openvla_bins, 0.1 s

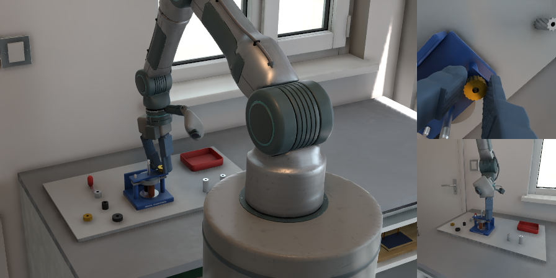R -117 78 1872, 10 93 36, 84 11 -54, 22. Base. Camera 977, 1 -90 -43

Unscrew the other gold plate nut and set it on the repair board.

128 128 128 128 112 121 37 128 128 128
